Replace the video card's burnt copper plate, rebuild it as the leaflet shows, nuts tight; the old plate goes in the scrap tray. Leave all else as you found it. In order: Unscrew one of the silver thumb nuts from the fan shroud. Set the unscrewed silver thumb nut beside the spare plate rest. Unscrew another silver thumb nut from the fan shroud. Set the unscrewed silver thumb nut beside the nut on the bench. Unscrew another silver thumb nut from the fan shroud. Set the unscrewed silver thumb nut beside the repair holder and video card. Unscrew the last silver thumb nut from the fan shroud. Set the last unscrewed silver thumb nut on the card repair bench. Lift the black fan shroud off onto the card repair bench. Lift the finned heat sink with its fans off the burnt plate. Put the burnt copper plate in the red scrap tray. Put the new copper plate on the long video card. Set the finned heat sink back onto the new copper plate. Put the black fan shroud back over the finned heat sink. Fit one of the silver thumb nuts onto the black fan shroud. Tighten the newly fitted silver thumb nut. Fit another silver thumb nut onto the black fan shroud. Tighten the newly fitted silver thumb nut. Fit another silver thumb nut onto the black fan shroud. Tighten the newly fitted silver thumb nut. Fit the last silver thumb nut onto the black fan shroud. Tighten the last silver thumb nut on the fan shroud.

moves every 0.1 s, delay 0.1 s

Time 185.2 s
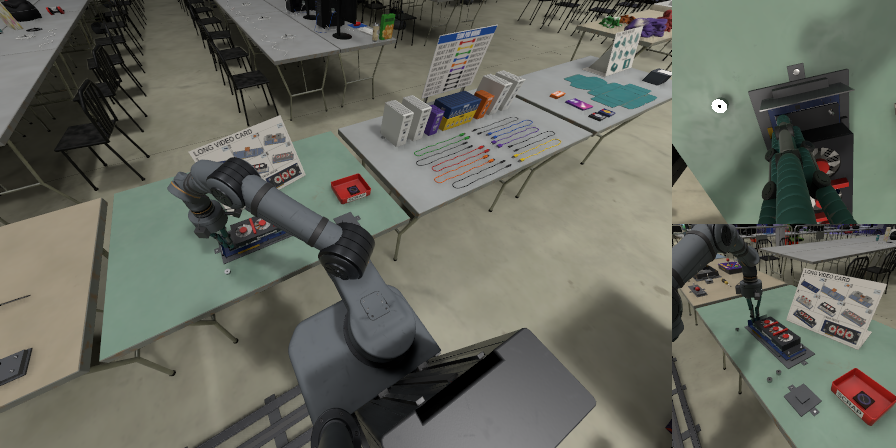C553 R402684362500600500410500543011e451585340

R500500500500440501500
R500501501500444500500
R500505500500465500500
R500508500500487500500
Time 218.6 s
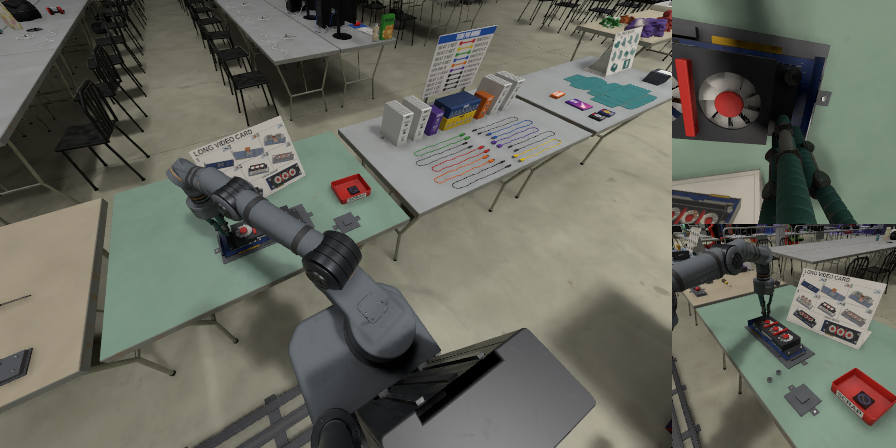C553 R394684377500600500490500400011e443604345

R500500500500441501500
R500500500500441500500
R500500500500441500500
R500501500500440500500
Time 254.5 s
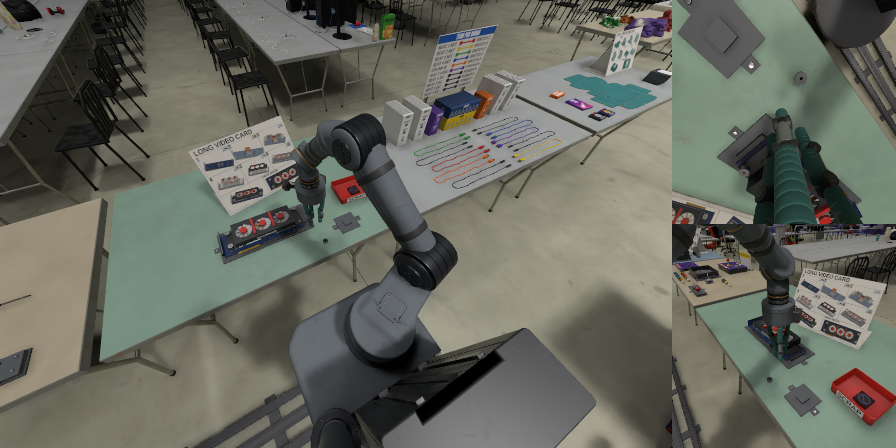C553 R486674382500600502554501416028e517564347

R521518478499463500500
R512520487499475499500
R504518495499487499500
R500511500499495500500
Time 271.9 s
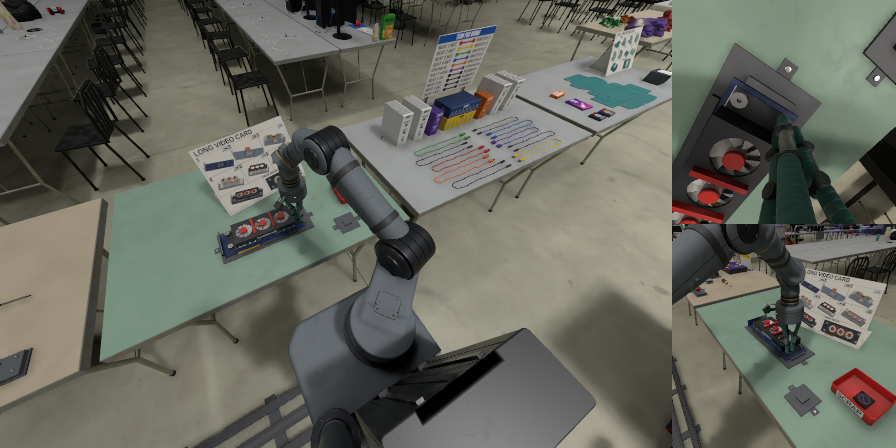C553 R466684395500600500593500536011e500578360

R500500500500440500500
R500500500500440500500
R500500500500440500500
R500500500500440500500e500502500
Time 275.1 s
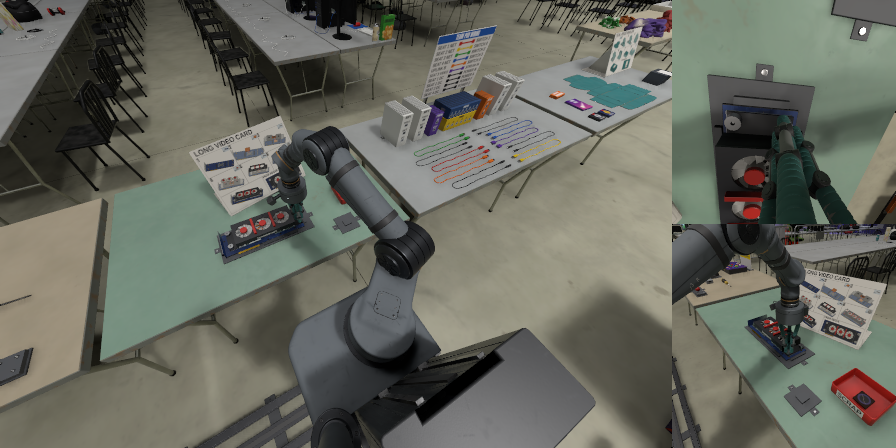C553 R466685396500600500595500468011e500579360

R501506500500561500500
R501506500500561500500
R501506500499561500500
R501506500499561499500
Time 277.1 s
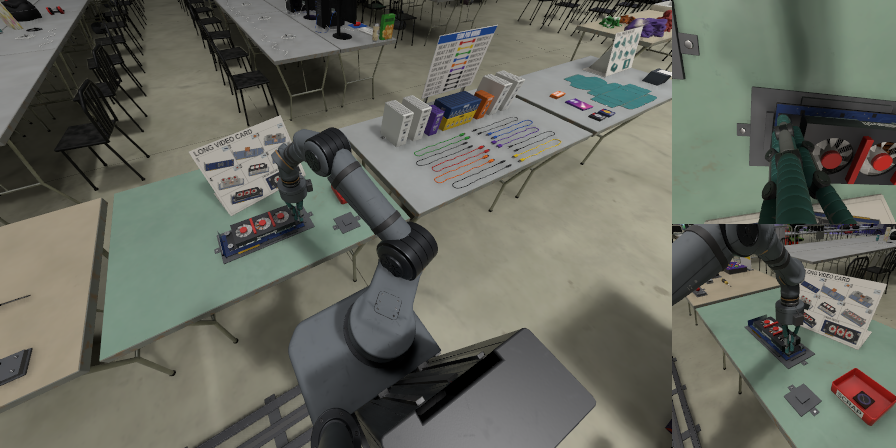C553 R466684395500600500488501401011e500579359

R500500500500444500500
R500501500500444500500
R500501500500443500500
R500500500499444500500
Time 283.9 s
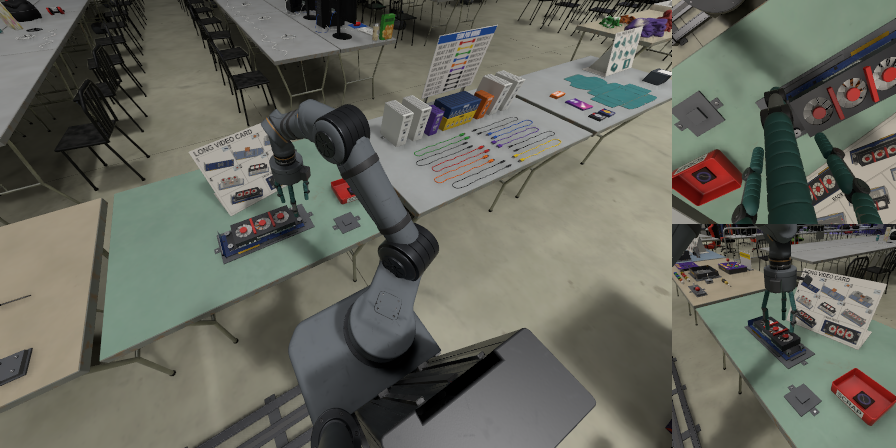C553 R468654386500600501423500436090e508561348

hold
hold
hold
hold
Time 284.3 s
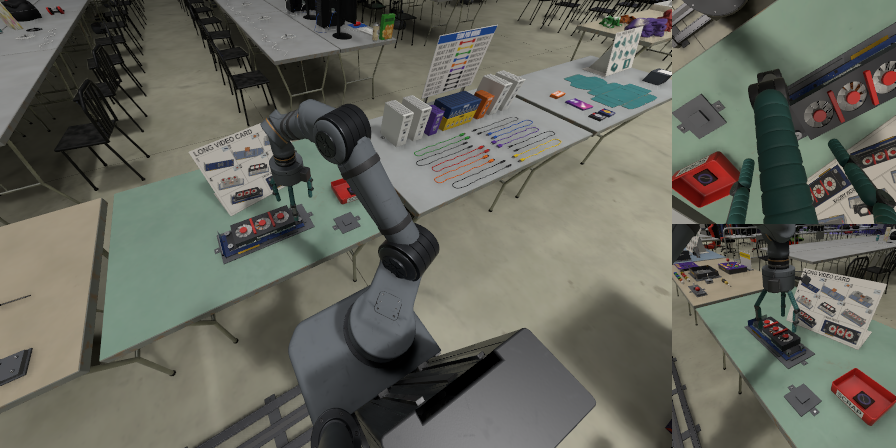C553 R468654386500600500423500436125e508561348

hold
hold
hold
hold
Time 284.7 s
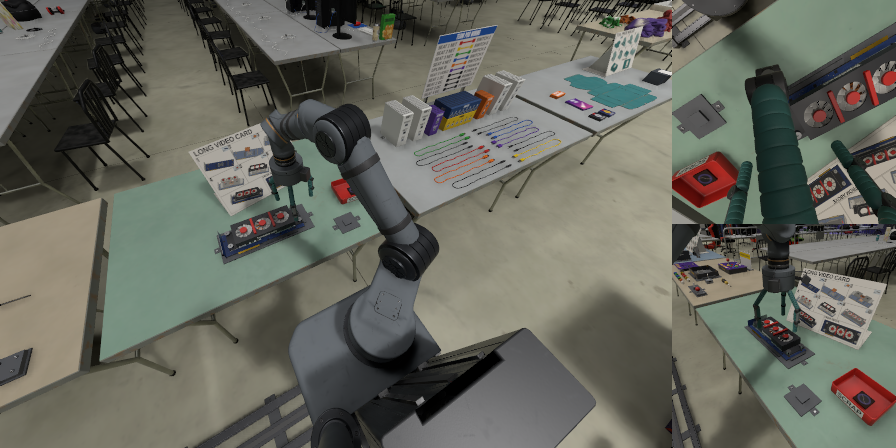C553 R468654386500600500423500436128e508561348

hold
hold
hold
hold
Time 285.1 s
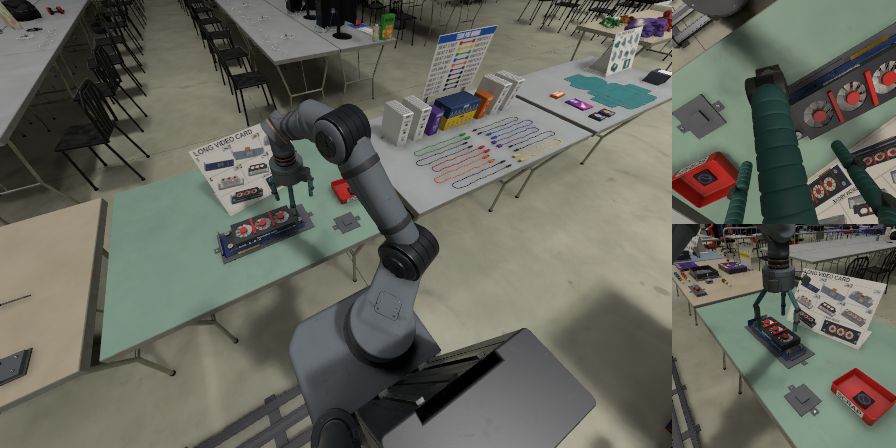C553 R468654386500600500423500436128e508561348

hold
hold
hold
hold
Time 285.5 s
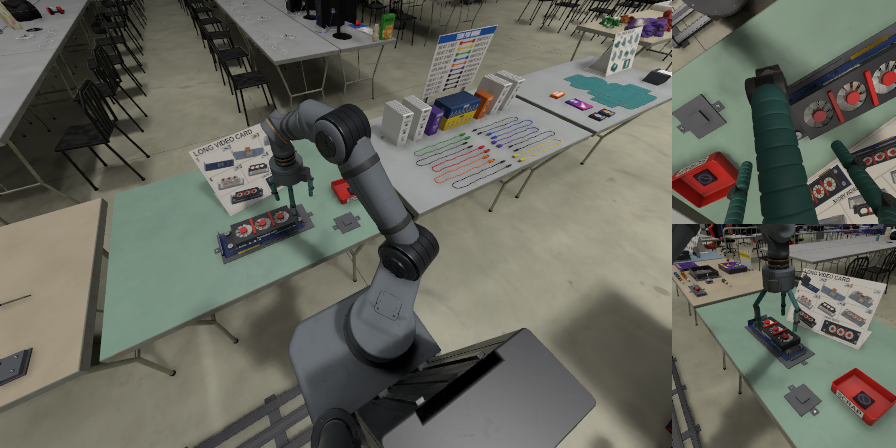C553 R468654386500600500423500436128e508561348

done
